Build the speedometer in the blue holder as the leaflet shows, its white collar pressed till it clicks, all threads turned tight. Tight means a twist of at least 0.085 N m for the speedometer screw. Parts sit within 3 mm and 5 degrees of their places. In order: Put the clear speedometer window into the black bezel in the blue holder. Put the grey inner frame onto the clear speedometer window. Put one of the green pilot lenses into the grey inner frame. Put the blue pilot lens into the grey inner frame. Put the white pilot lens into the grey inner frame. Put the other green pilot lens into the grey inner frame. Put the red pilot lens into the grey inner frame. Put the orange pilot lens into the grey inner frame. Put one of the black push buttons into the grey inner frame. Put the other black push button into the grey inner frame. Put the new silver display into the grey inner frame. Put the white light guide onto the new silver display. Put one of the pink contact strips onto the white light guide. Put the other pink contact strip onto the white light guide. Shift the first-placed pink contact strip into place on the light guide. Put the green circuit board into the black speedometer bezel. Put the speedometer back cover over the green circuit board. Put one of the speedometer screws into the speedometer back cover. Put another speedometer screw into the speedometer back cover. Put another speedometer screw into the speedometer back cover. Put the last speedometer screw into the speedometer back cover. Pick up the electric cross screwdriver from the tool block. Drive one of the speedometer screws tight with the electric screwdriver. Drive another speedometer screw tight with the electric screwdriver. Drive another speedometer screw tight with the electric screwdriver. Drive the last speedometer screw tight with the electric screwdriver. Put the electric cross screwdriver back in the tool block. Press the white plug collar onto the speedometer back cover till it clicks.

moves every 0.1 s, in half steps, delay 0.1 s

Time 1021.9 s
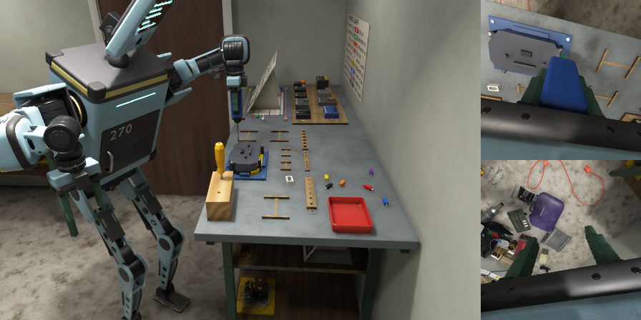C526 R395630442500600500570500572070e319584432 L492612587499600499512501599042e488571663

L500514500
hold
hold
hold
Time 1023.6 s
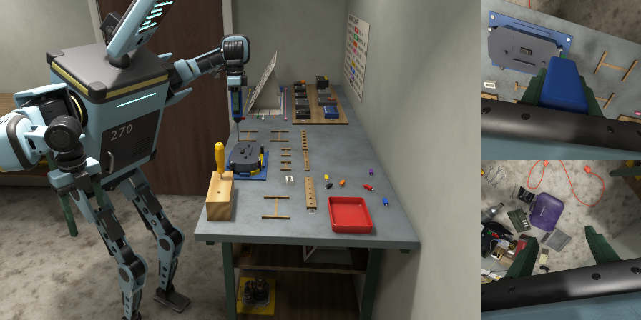C526 R395630442500600500570500572070e319584432 L492612587499600499507501600042e488571663

L502454494
L514452469500502500500
L529460442
L541474417500504500500e532456428
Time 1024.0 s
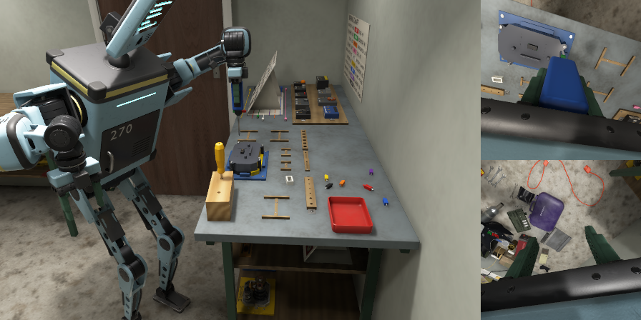C526 R395630442500600500570500572070e319584432 L494603583500600499508501600042e490567659

L546488407500504500500e531458416
L548496403500504500500e531470410
L548502403498504500500e526478408
L548508405498504500500
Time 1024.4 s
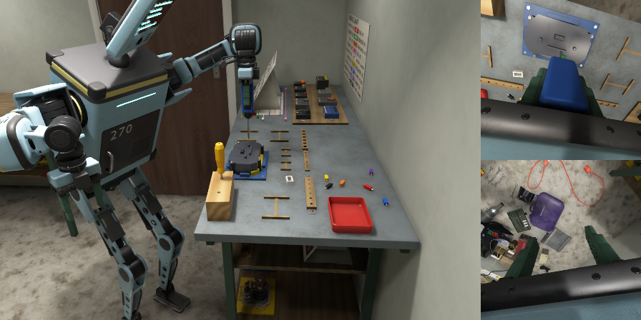C526 R395630442500600500570500572070e319584432 L504601563499600500511500599042e497559641

L545516413498504498500
L530526438
L516530465
L507520488
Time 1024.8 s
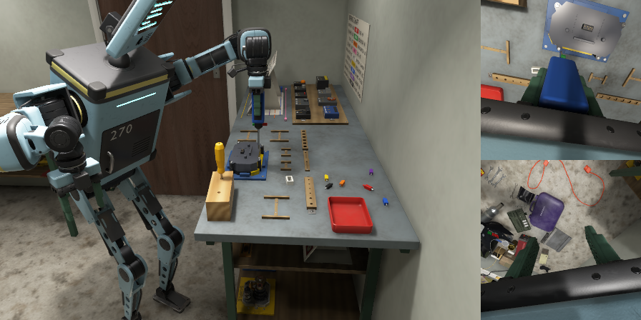C526 R395630442500600500570500572070e319584432 L512605547499600499513501599042e501558624

L502506498500502500500
hold
hold
hold
L496504502
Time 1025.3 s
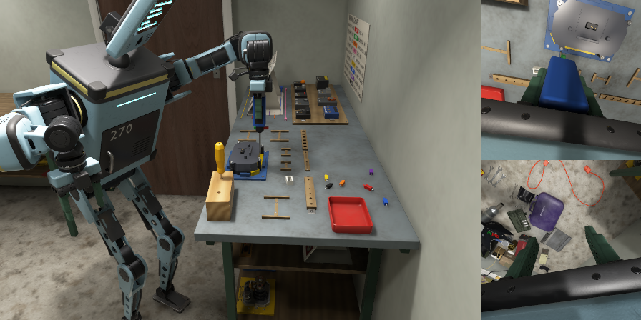C526 R395630442500600500570500572070e319584432 L512607546499600499513501599042e501559622

L494510502
L496512502
L498512500
L500512500
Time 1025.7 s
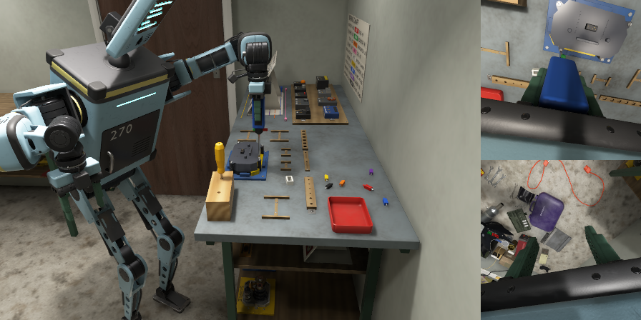C526 R395630442500600500570500572070e319584432 L511609546499600499514501599042e502560623

L500512500
L500510500
L500514500
L500516500
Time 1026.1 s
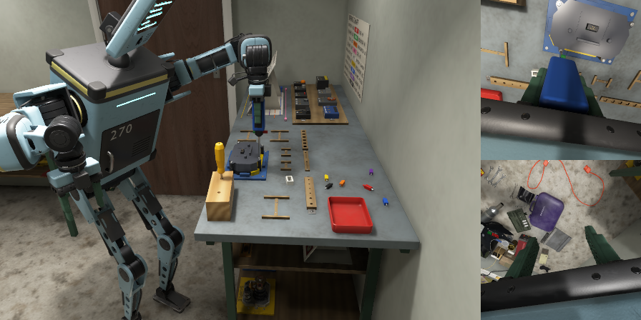C526 R395630442500600500570500572070e319584432 L511611546500600499513501599042e502561623

hold
L500518500
hold
hold
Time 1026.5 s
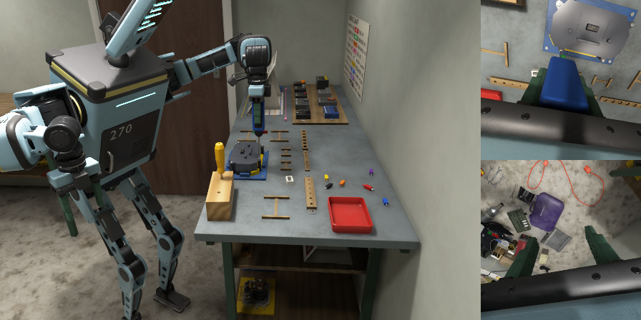C526 R395630442500600500570500572070e319584432 L511611546500600499513501599042e502561623

hold
hold
hold
hold
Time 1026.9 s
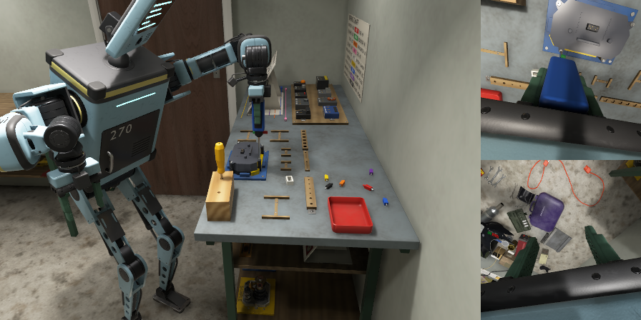C526 R395630442500600500570500572070e319584432 L511611546500600499513501599042e502561623

L500516500
L500516500
hold
L502516500
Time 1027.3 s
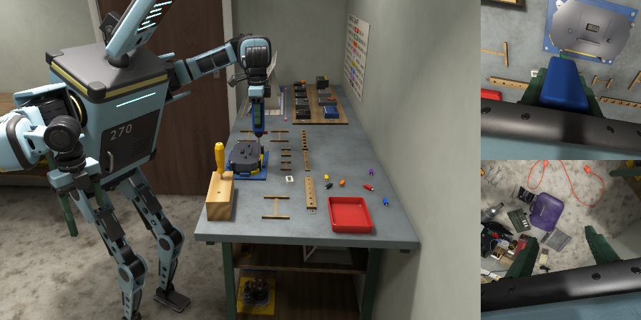C526 R395630442500600500570500572070e319584432 L511612546500600499513501599042e502561623

L502516500
L500516500
L500516500
L500518500
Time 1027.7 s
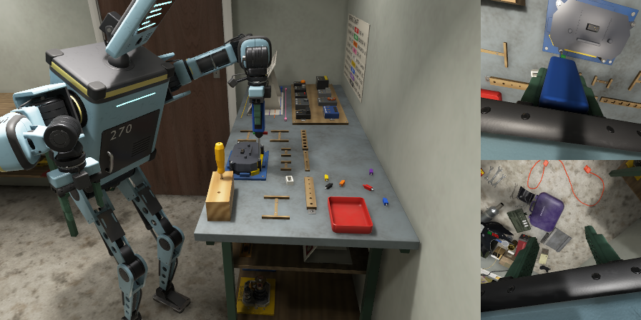C526 R395630442500600500570500572070e319584432 L511612546500600499513501599042e502561623

hold
hold
hold
L500516500
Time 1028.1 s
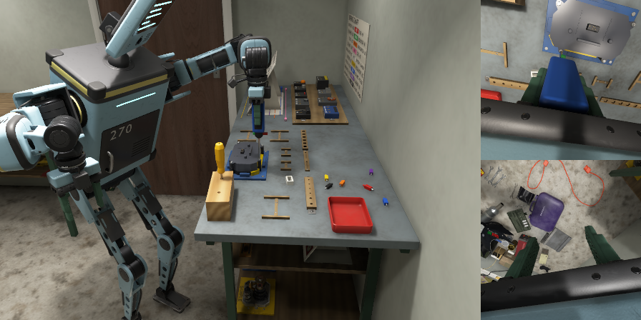C526 R395630442500600500570500572070e319584432 L511612546500600499513501599042e502561623

L502516500
hold
hold
L500518500
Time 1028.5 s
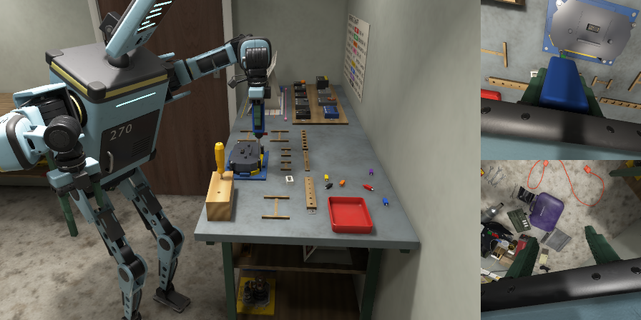C526 R395630442500600500570500572070e319584432 L511613546500600499513501599042e502562623

hold
hold
hold
L500516500
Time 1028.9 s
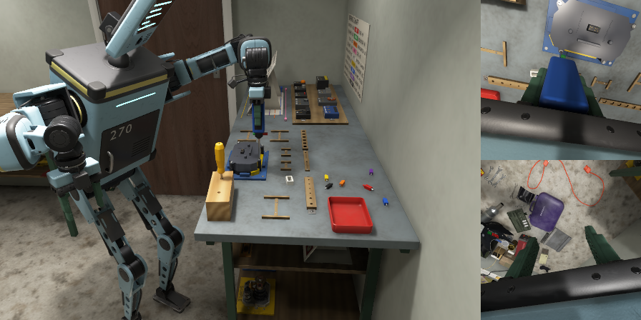C526 R395630442500600500570500572070e319584432 L511613546500600499511501599042e502561623

hold
L500518500
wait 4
L502510500500496502500
L502502500500492502500
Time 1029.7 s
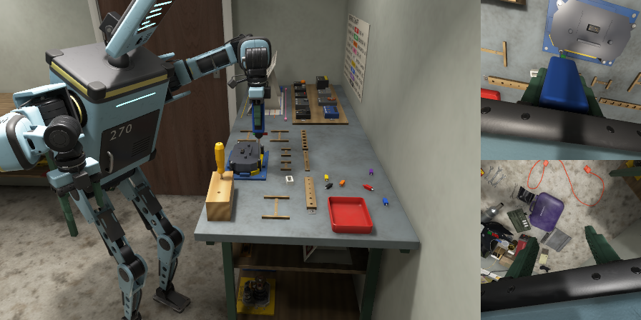C526 R395630442500600500570500572070e319584432 L511613546500600499512501599042e502561623

L500496500500492502500
L500488500
L498470500
L492454500
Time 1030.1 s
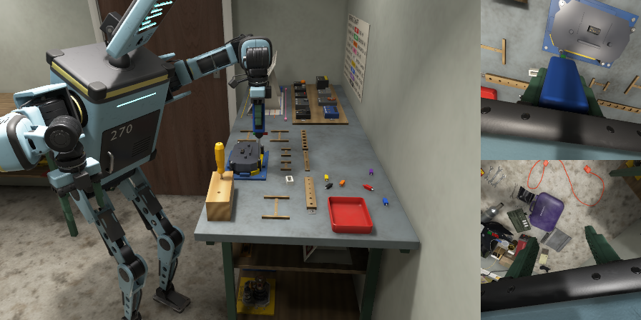C526 R395630442500600500570500572070e319584432 L512612546499600499507501600042e502561623

L470452500
L442460502
L416472501e490476505
L402484500e490474501
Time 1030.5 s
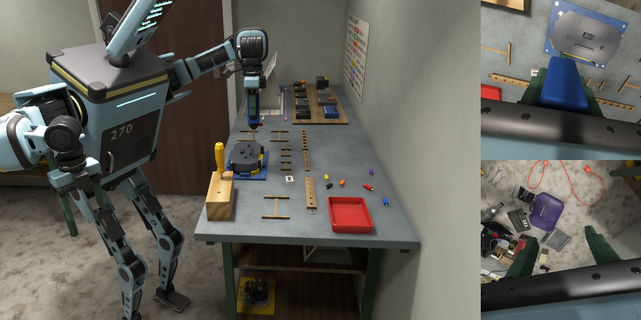C526 R395630442500600500570500572070e319584432 L503602546499600499507501600042e500556623

L396494498500500500500e492478493
L396498496e491476485
L397500488e490472471
L398498474
